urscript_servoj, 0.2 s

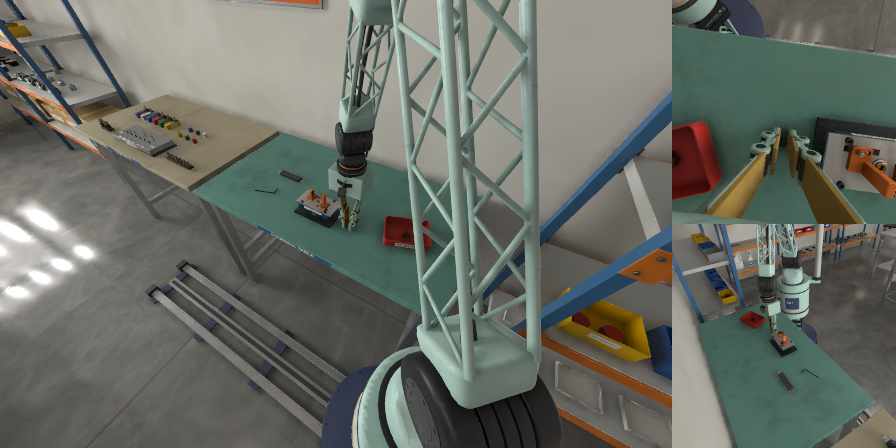R joints 7 34 129 0 17 45, 605 -75 25, 0 0 -100, 79 61 0, 14. Torso joints 78. Base. Head -21 48. Camera 54 182 686, 63 -24 -74, -35 -94 0
servoj([0.1289, 0.5907, 2.2534, -0.0064, 0.2995, 0.7878])
rq_move(234)
set_torso([0.078])
set_base([0.000, 0.000, 0.0000])
set_head([-0.3593, 0.8343])

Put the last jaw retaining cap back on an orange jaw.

rq_move(241)
